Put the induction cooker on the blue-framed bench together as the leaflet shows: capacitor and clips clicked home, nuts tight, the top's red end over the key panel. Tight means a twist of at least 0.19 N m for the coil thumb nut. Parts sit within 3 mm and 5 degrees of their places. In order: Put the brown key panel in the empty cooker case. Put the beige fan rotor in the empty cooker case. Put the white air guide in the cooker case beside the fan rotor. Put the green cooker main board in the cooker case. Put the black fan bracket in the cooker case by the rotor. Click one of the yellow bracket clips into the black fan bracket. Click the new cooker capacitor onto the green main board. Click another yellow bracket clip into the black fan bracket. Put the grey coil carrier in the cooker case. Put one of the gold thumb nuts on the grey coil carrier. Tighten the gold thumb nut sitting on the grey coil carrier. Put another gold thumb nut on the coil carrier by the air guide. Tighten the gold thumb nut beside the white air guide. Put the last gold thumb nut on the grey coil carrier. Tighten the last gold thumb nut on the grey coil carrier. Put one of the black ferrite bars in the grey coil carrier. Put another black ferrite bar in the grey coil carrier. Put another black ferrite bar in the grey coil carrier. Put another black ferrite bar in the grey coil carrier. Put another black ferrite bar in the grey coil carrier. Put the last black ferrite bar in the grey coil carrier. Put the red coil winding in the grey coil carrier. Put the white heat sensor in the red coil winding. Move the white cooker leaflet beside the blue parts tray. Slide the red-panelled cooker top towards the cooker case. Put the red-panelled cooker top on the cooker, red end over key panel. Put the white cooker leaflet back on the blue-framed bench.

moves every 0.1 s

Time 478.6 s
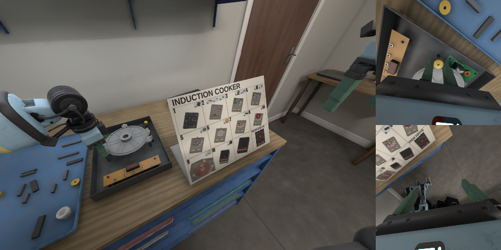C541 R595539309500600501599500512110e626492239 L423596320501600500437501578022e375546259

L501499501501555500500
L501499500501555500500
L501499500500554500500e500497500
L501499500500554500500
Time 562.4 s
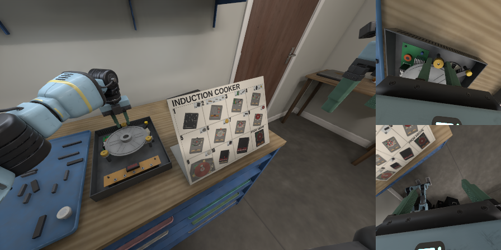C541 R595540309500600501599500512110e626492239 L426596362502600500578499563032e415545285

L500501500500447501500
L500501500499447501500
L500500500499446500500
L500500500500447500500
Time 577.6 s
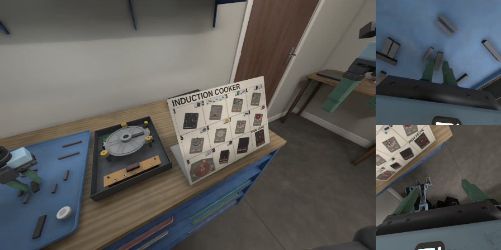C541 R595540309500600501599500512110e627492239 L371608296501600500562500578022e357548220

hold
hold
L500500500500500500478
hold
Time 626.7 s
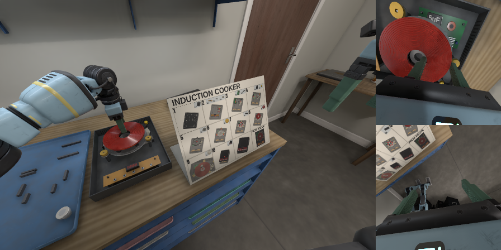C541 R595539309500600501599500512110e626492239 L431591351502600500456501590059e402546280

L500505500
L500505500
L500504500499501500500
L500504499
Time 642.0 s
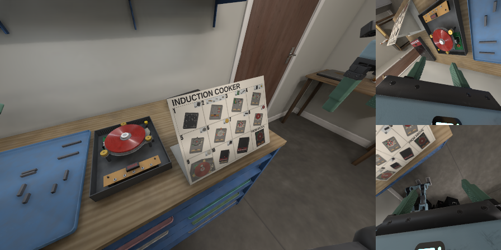C541 R595539309500600501599500512110e626492239 L401537302554569548416548525060e356542214

L493492493499493496500
hold
hold
hold
hold
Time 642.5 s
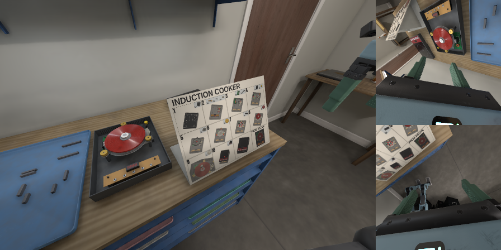C541 R595539309500600501599500512110e626492239 L400535301553568550416550521060e356541211

B500500499
B500500494
B501500484
L500500500 B502500473
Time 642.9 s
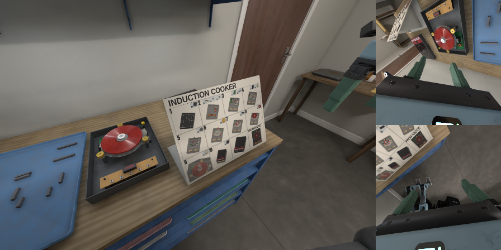C541 R595539309500600501599500512110e626492240 L400535301553568550416550521060e356541210

B503499462
B503499452
B503499444
B503499437
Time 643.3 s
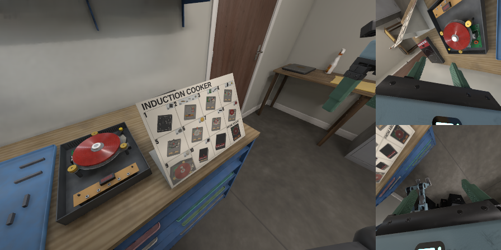C541 R595539309500600501599500512110e625492241 L400535301553568550416550521060e355541207

B504499431
B505499426
B505499422
B505498420
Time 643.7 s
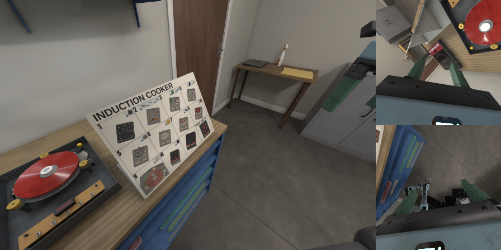C541 R595539309500600501599500512110e625492242 L400536301553568550416550521060e355541206

B505498421
B504499422
B504499425
L499500499500499500500 B504499430
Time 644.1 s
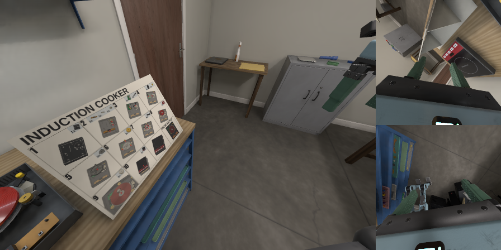C541 R595539309500600501599500512110e625492242 L400535301553568550416550521060e355541207

L500500500 B504499435
B504499442
B503499451
B502499461
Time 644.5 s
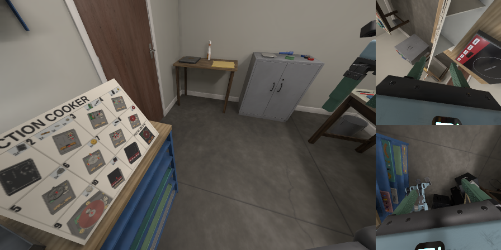C541 R595539309500600501599500512110e626492240 L400536301553568550416550520060e355541209

B502500470
B501500481
B500500492
hold
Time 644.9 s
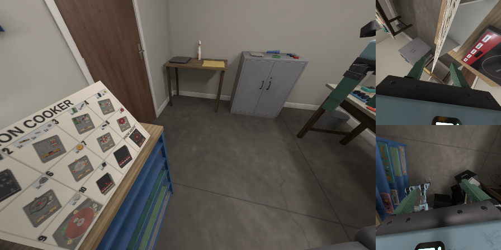C541 R595539309500600501599500512110e627492239 L400536301553568550416550520060e356541211

hold
L506508507
L513516515
L517520519
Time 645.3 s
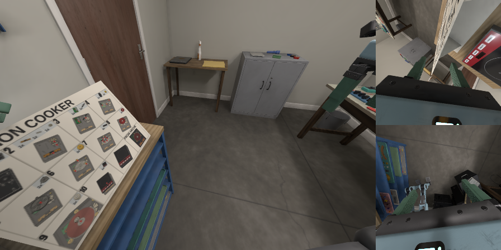C541 R595539309500600501599500512110e626492239 L403540305553568550416550520060e356542213

L516521520
L515520517
L514517513
L511514510
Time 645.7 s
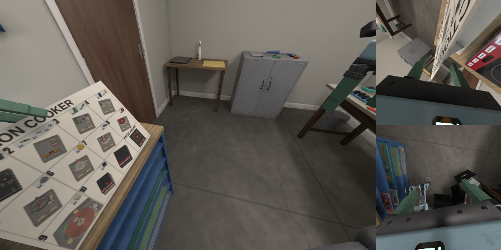C541 R595539309500600501599500512110e626492239 L410548312553568550416550520060e356544219

L507510507
L504505504
hold
hold
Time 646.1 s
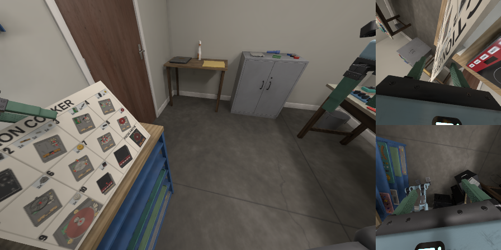C541 R595539309500600501599500512110e626492239 L411550313553568550416550520060e357545220

L500500499500500500460
L500500500500500500460
L500500500500500500460
L500500500500500500461
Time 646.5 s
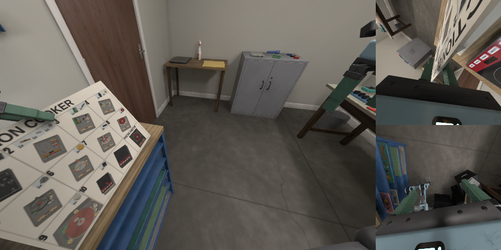C541 R595539309500600501599500512110e626492239 L411550313553568550416550520017e357545220

hold
hold
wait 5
L500500501
hold
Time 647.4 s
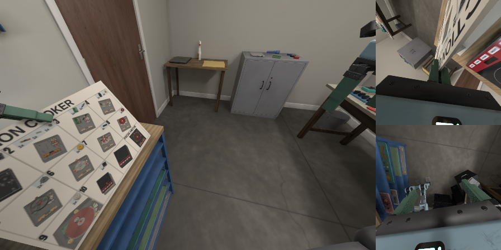C541 R595539309500600501599500512110e627492239 L411550313554568550416551521003e357545220

hold
hold
L500491500500500501500
L500481500
L501470501
